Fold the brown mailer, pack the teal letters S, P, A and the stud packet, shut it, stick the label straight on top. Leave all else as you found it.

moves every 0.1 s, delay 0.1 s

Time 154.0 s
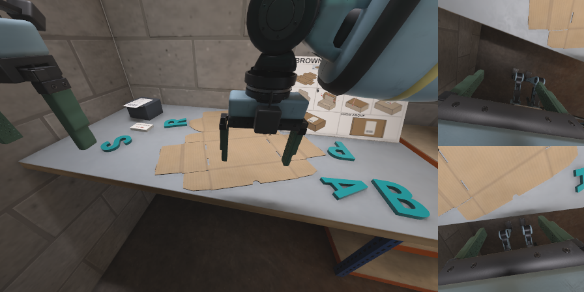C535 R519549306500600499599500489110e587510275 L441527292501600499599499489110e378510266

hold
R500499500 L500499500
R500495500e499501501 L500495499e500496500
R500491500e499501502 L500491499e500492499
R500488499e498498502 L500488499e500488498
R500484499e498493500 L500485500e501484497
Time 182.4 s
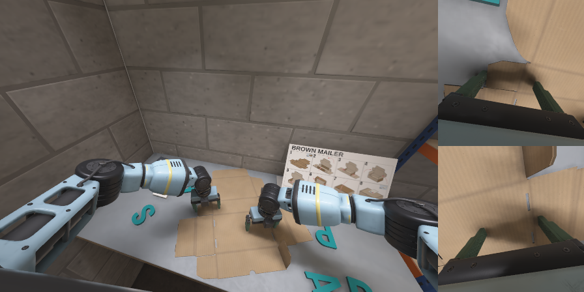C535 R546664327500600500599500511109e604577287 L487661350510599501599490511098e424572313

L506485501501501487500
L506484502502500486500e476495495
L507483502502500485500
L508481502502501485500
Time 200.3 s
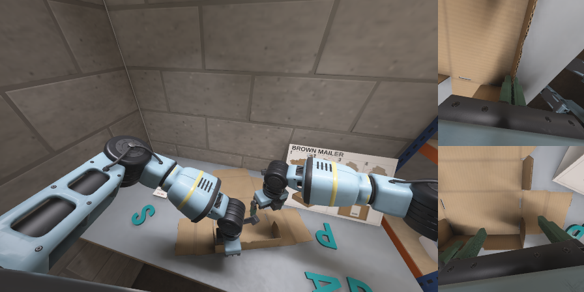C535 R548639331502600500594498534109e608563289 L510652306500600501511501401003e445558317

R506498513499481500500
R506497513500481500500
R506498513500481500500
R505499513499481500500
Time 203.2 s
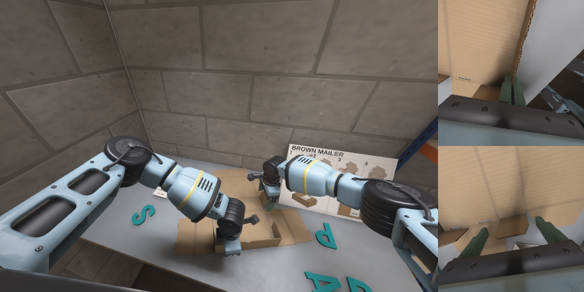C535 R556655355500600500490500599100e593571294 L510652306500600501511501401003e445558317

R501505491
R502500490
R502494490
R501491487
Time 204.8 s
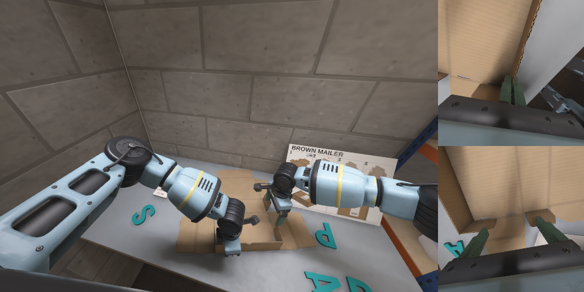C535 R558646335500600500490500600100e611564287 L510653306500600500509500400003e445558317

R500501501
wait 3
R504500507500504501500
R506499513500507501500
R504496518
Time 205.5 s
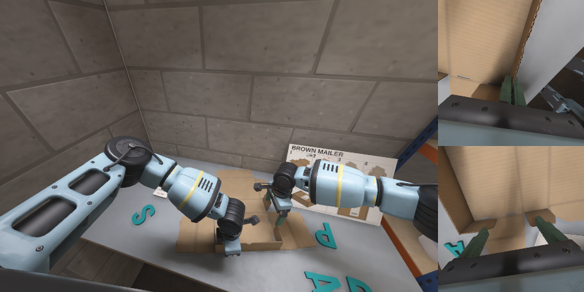C535 R558646336500600500492500600100e611564287 L510653306500600500509500400003e445558317

R501494520
R500498520
R500504518
R500506513
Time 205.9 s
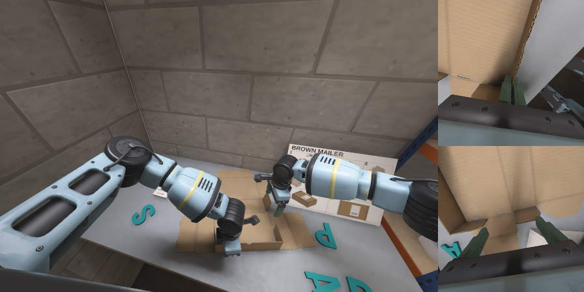C535 R559644344499600500496500600100e607564289 L510653306500600500509500400003e445558317

R500503508
R500502504
hold
hold
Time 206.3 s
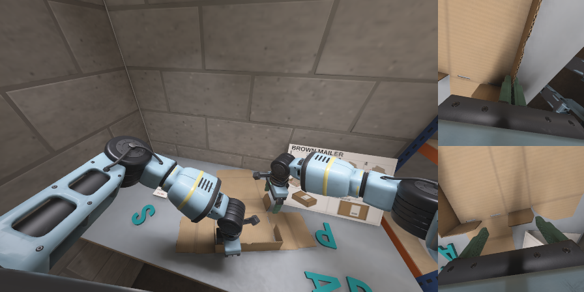C535 R559645347499600500496500600100e605565290 L510653306500600500509500400003e445558317

hold
hold
R500521510
R500539517e476519508
R500534509
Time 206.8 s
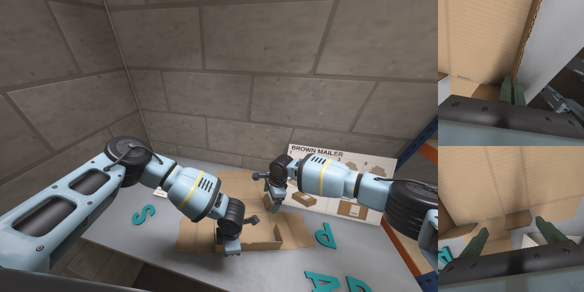C535 R559651350499600500496500600100e603567291 L510653306500600500509500400003e445558317

R501515499
R501504492
R501500490
R501495490
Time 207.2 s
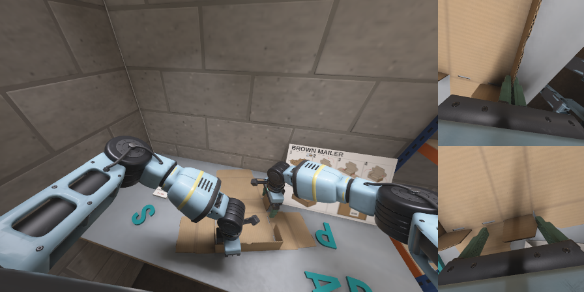C535 R559657349499600500496499600101e599571292 L510653306500600500509500400003e445558317

R500491487
R501489485
R501488485
R501490483
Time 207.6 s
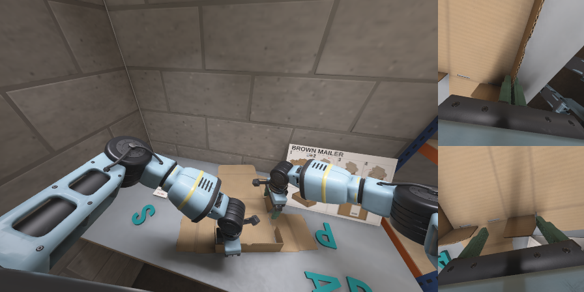C535 R559651345499600502496498600102e605568290 L510653306500600500509500400004e445558317

R501492483
R501493482
R502492485
R501495485
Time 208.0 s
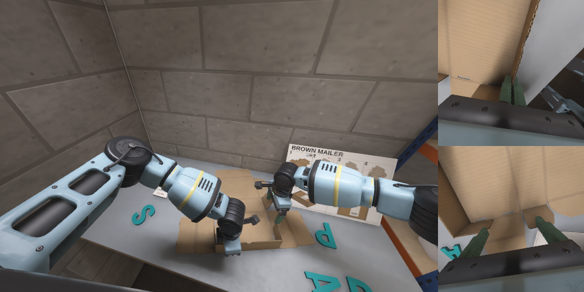C535 R559647337499600501496499600100e610566287 L510653306500600501510501400003e445558317

R501498486
R500499491
R500500496
R500500499
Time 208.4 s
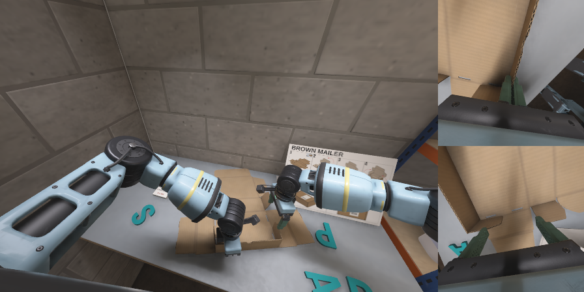C535 R559646332499600500496500600100e614565284 L510653306500600501510501400003e445558317

hold
hold
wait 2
R498499506500498500500e496496505
R497496513500496500500
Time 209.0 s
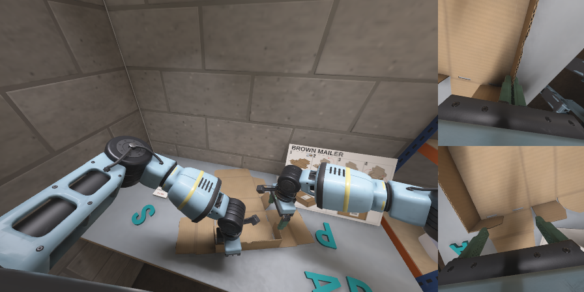C535 R559646332499600500496500600100e614565284 L510653306500600501510501400003e445558317

R496494528
R497495540
R498500535
R499505523
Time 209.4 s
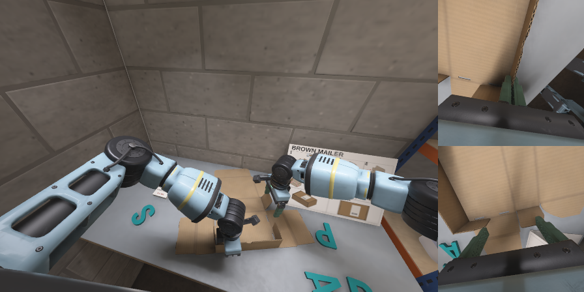C535 R558643344499600500493500600100e608564289 L510653306500600501510501400003e445558316

R500506513
R500504507
hold
hold
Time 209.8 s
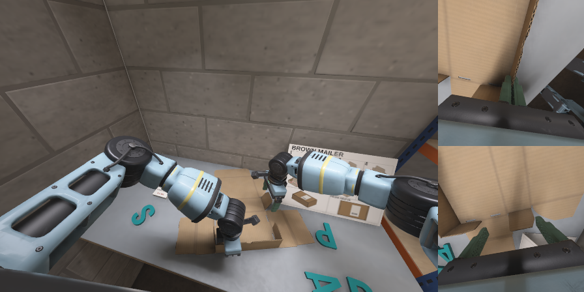C535 R557645349499600500493500600100e602565291 L510653306500600501510501400003e445558317

hold
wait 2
R499521510
R499539517
R499534509
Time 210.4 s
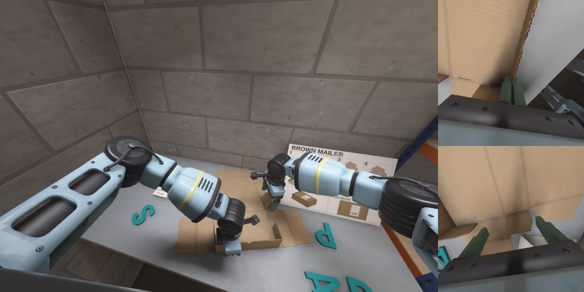C535 R557651352499600500493500600100e600567292 L510653306500600501510501400003e445558317

R501515498e497504500
R502504492
R501500490
R501495489
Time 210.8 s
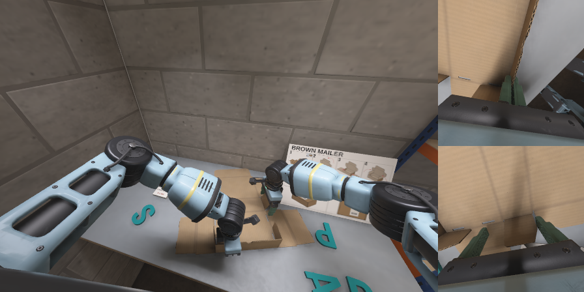C535 R557657351499600501493499600101e597571293 L510653306500600501510501400003e445558317

R501491487
R502489486
R501488485
R501487487
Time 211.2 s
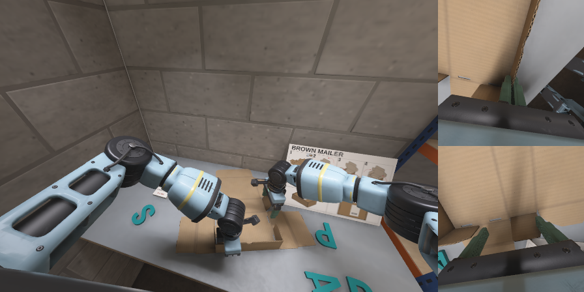C535 R558652345499600501493499600100e603569291 L510653306501600500509500400003e445558317

R501489487
R501492486
R502493485
R502496485
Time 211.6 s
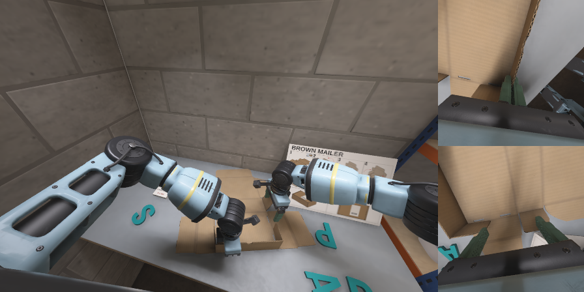C535 R558647339499600501493499600100e608566288 L510653306501600500509500400003e445558317

R501498487
R501499492
R500499496
hold
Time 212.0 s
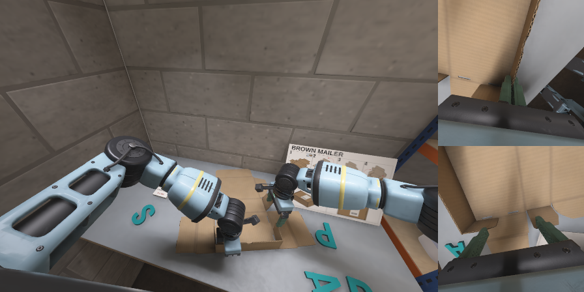C535 R559646334499600500493500600100e612565286 L510653306501600500509500400003e445558317

R500501500
hold
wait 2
R501494503499503500497
R501487505499507500500e500491503
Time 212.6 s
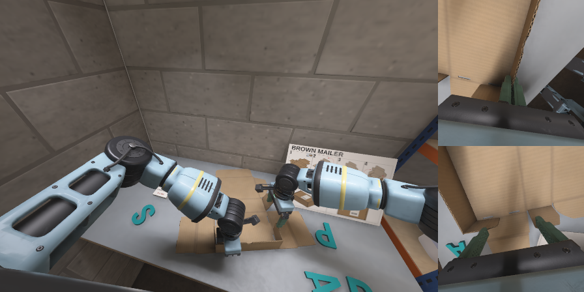C535 R559646334499600500493500600100e613565285 L510653306501600500509500400003e445558317

R501489508499512499495
R501496509498517499490
R502499511498519500500
R502500512499519500494
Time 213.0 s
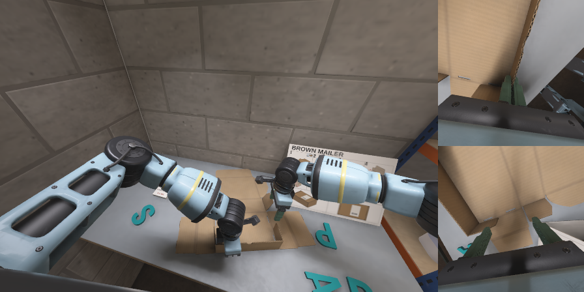C535 R559641337500600498514502599087e612562286 L510653306501600501509500400003e445558317

R502501511499519500500
R502501511498519500495
R501502511498519499500
R501502511498519499494
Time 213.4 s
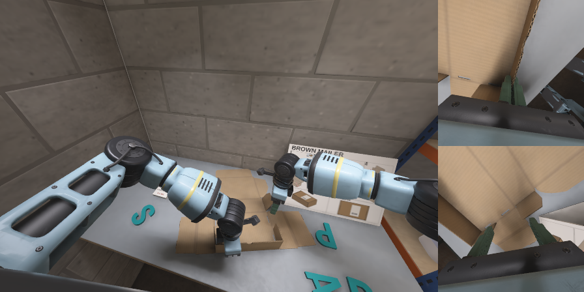C535 R560641341500600496542504591076e609563288 L510653306501600501509500400003e445558317

R502501511498519499500e492499505
R502501511499518499495e492498505
R501501511499518499500
R501502510498519499494
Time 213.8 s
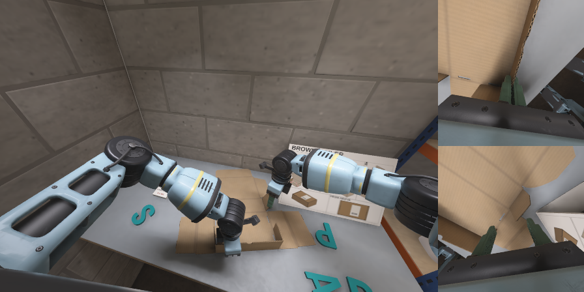C535 R560642346500600494566504575065e605564290 L510653306501600501509500400003e445558317

R502502511499519499500
R502501511499519498495
R501501511498519498500
R502501511498519499494
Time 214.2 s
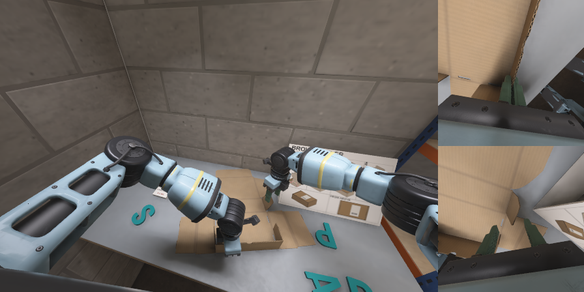C535 R561642350501600492585504553054e601565292 L510653306501600501509500400003e445558317

R502501511499519499500
R502501511499519498495
R501502511499518498500
R501502511499518498497e486499506
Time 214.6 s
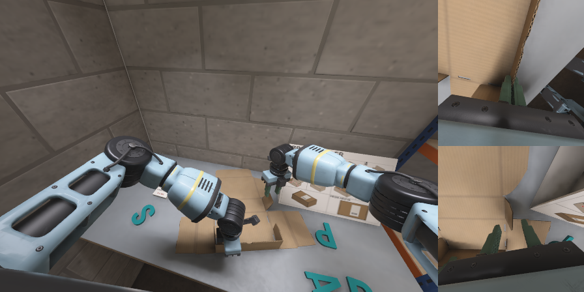C535 R561642354500599490597502526043e596566294 L510653306501600501509500400003e445558317

R501501509499515498500e488498506
R501502507499511499500
R500514503499506499500
R498523501
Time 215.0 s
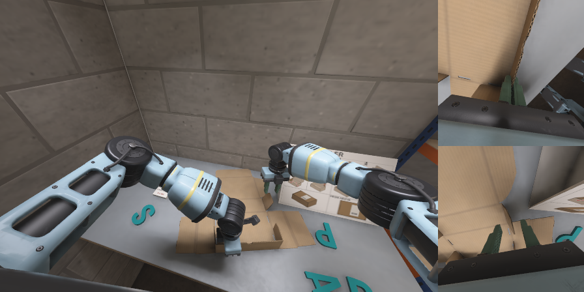C535 R562643357500599488600500505040e591566296 L510653306501600501509500400003e445558317

R491526500
R485521500
R479513499
R478506500500500500496
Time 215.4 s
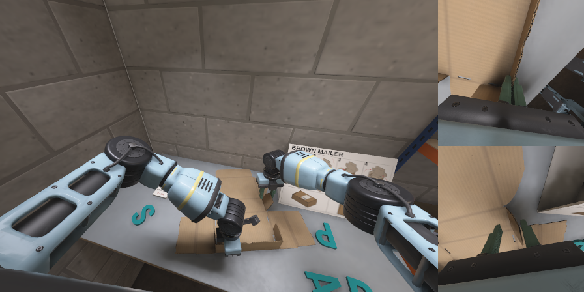C535 R557653357501599488600500505040e586572297 L510653306501600501509500400003e445558317

R480502500
R486502500500500500480
R500502501
R514503502500500500485
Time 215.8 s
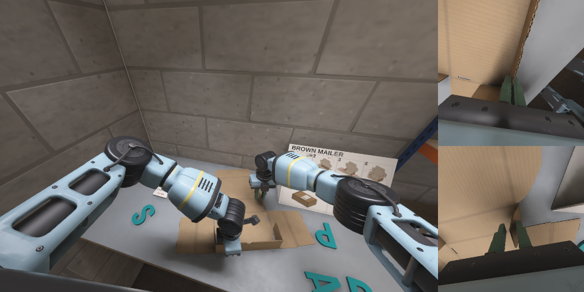C535 R550654356501599488600500505020e581573298 L510653306501600501509500400003e445558317

R520504502
R517505501
R509506501499499501495
hold
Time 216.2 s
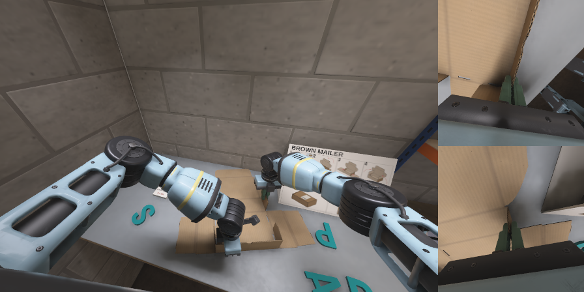C535 R556655356501599488600500505003e584574297 L510653306501600501509501400003e445558317

hold
hold
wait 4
R503500501504501499500e513494499
R503499499508501499500
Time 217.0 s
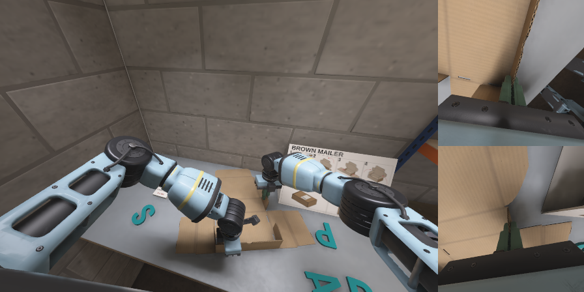C535 R557655357500599488600501506002e584574297 L510653306501600501509501400003e445558317

R503497497511501500500
R504496496513500500500
R504496494515500500500
R504496493516501500500
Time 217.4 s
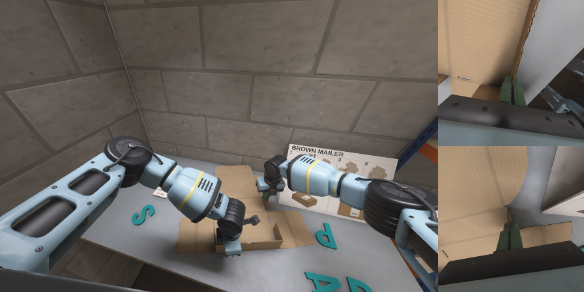C535 R557653355499600503600500506002e596570293 L510653306501600501509501400003e445558317

R504496492517501501500
R503497491517500501500e526494484
R503498491517500501500
R503498490516500501500
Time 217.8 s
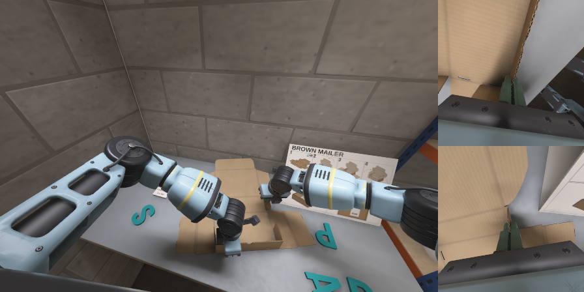C535 R557651351498596529600501506002e609568287 L510653306501600500509500400003e445558317

R503500489516500501500
R503500489516500501500
R502501490514500501500
R502501490512500500500
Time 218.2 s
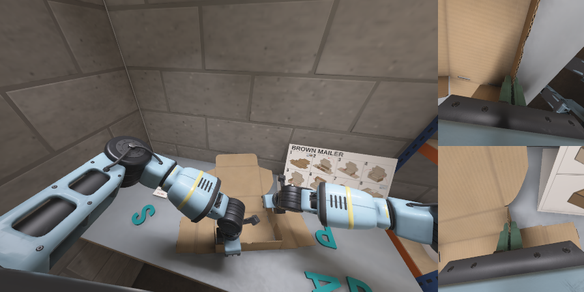C535 R557650348496585553600501506002e617571279 L510653306501600500509500400003e444558317

R501502492510500500500
R501502494506500501500e505506493
R501502495503500501500e503502497
R501502496501500500500
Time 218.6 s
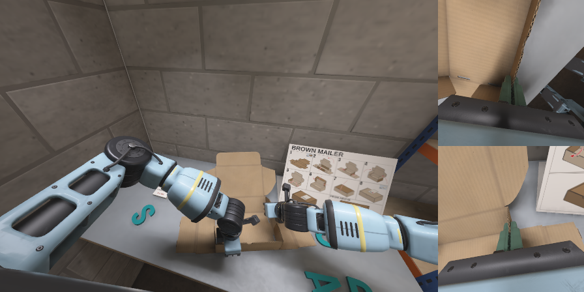C535 R558650345496575566600501506002e621576274 L510653306501600500509500400003e444558317

hold
hold
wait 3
R500502498499500500516
hold
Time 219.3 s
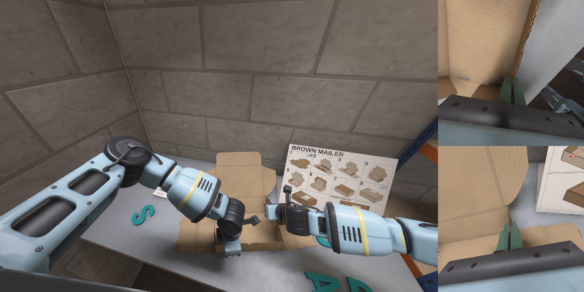C535 R558649344496573568600501506002e621576273 L510653305501600500509500400003e444558316

hold
hold
R501499500499500500517
R501494499
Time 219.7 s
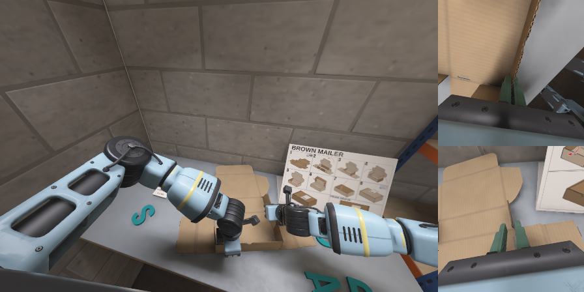C535 R558650344496574567600501506018e621576273 L510653306501600500509500400003e444558317

R500491499498498498507
R500490501496496496500
R500489502492493494507
R500488503490490492500
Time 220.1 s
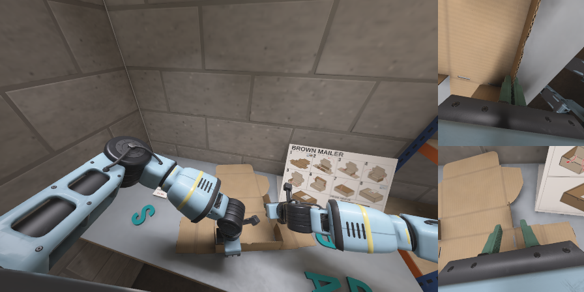C535 R558646343496576565600498509039e622573274 L510653306501600500509500400003e444558317

R500488504489488491506
R500492503490487490500
R501495503491486491505
R501497503492485491500
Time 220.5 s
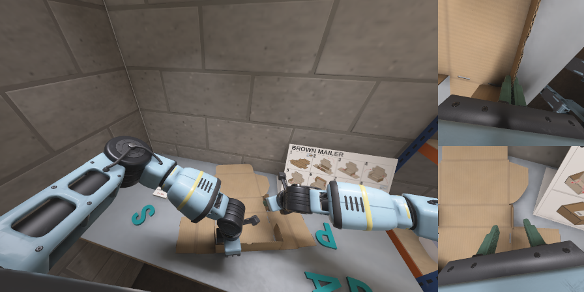C535 R558641344497585552596487527052e620563279 L510653306501600500509500400003e445558317

R501498504493485491505e491483510
R500499503492485492500
R500499503492484493506
R501501503493484493500
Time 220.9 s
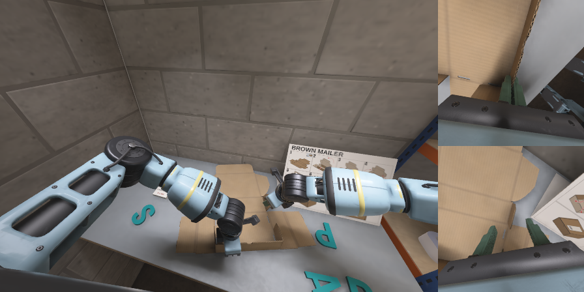C535 R558640346497591541585480549062e617556284 L510653306501600500509500400003e445558317

R501500504494484493505
R500500503493483493500
R500500503493483494505
R501501503493483495500
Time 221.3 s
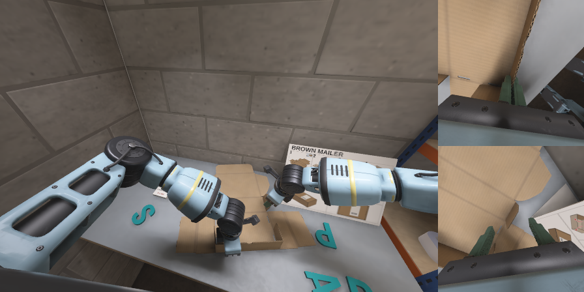C535 R558639346498595531567479571073e613553287 L510653306501600500509500400003e445558317

R501501504493483495505
R500501504494483495500
R500501503494483496505e491497507
R500501503493482496500
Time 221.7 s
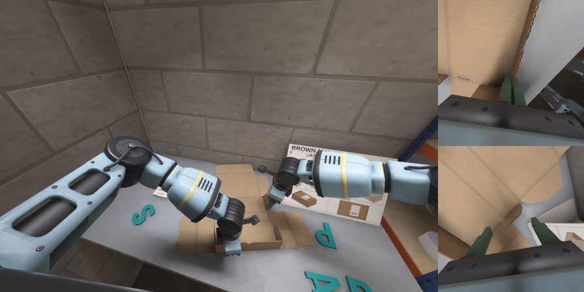C535 R558639347499598521545482587083e610552289 L510653306501600500509500400003e445558317

R501501503493482497505
R500501504493482498500
R501502503493483498504
R500502503494483498500
